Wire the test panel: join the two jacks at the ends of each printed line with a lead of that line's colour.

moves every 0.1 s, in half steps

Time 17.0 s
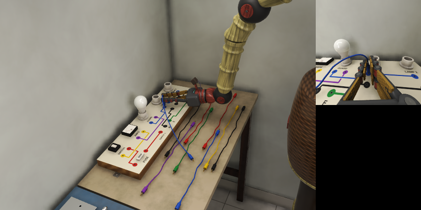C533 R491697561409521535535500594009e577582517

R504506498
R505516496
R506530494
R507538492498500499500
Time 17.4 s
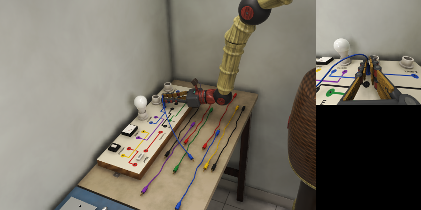C533 R491698561408519535535499594009e577585518

R511546490
R511546490
R512540491
hold
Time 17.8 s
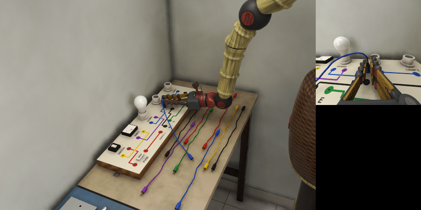C533 R491700561408516535535500594009e577589518

hold
R507518495
R502502497494500490511
R502498497
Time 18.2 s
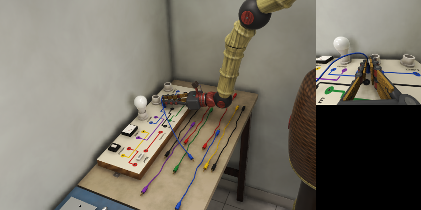C533 R491700561408518535535500594009e577588518

R504498498
R504498498
hold
hold
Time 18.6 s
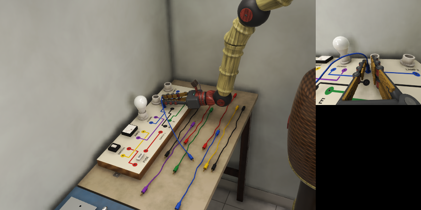C533 R491700561408520534535500594020e577586518

hold
hold
hold
hold
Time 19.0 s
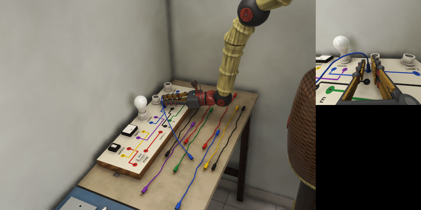C533 R491701561408521534535500594020e577585518

R522492490501500498505
R544486480506496494500
R564476466523484481500
R570470460542472467500
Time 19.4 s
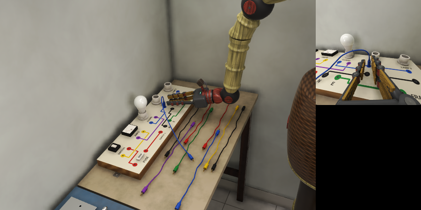C533 R500698556408526531528488595024e580580518

R565468457554464460500
R555470458556458459500
R545472459556454459500
R541472461557452462500
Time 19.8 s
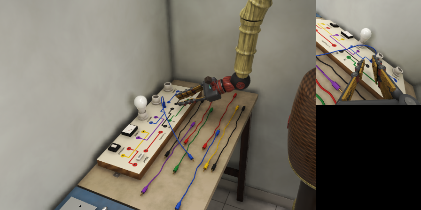C533 R511692548411542518493448585025e588563519

R538474462558448464500
R536474463559444467500
R533474464558442469500
R530476460557438471500
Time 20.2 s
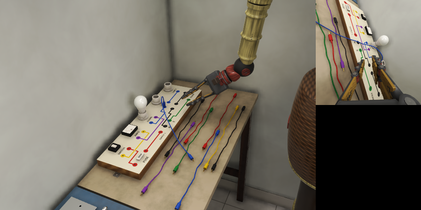C533 R518688540417556505452426548025e594549516

R526480460556434475500
R520482458555432477500
R515486458553430480500
R514486457552426482500
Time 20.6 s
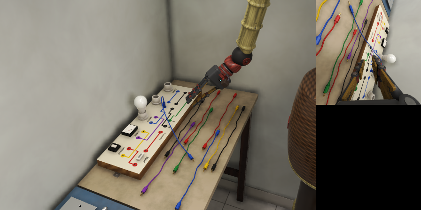C533 R522685532428568492432427490025e597540511

R510488455550424485500
R507488456551422488500
R504492454547420491500
R500494452546418492500
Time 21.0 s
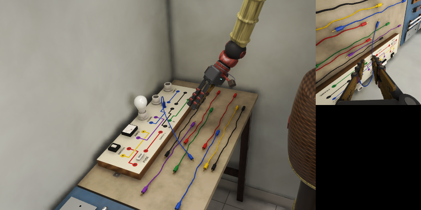C533 R523684523441578481449445434025e596534506

R496494451543416493500
R494496450542414495500
R493498449540414495500
R491500448537412496500
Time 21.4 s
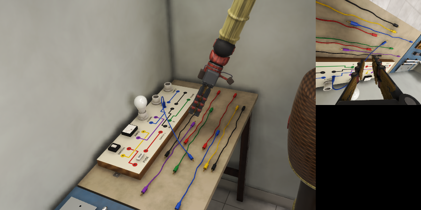C533 R522683513457587474499471404025e592531501

R487500446533410499500
R486502445532410500500
R486504445531410499500
R486506445529408498500
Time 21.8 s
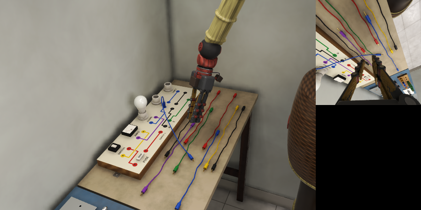C533 R519685502475593473558492419025e584530494

R486510445526406499500
R486512445525406501500
R486516445523406500500
R486520445522406499500
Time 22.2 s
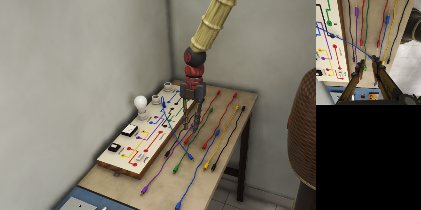C533 R516688491492597479596502472025e576532486

R487530446520406498500
R490542450517410498500
R493560461514424499500
R497572473509444501500
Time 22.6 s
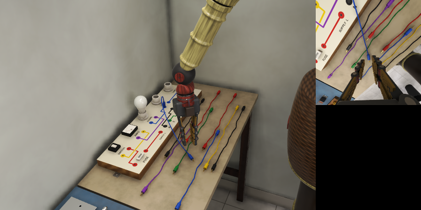C533 R513699481504599489595500530025e567539477

R501566487504466500500
R502546497502484501500
R502520501
Re484504507
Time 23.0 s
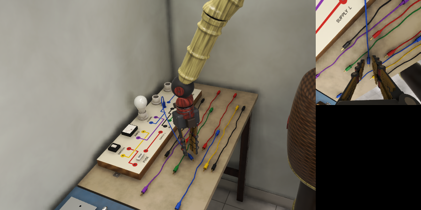C533 R513708480505599491591499541025e562547476

R502494501
hold
hold
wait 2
R502496504
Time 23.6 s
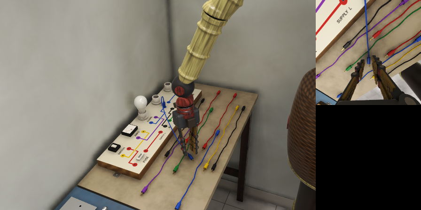C533 R513707480504599491591500541025e561547476

hold
hold
hold
R503498502
R504502500499502502500
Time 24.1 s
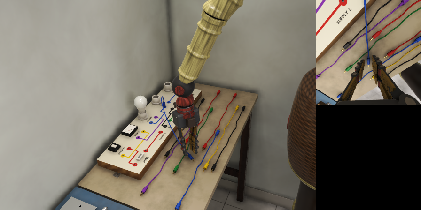C533 R513708481504599491591500541025e561547476

R505506499
R506506497500504500500
R505508496
R504508498
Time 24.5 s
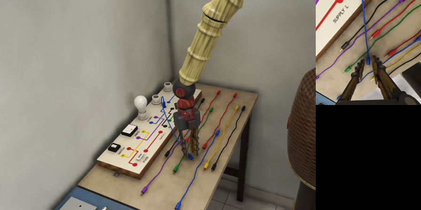C533 R514710480504599491592500539025e561548476

R503510499
R503508499499502502500
R504508500
R504508500
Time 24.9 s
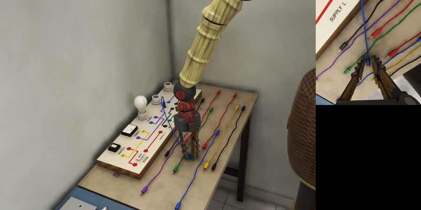C533 R514712480504599490593500538025e560550477

R503508499
R503510499
R502496501
hold
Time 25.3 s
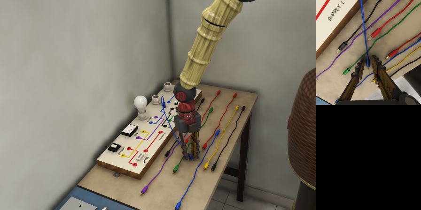C533 R514713480504599491593500538025e560551476

hold
hold
hold
hold
R503496499500500500475
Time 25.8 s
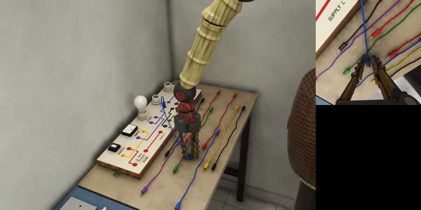C533 R514713480504599490593500538025e560551477

hold
hold
hold
hold
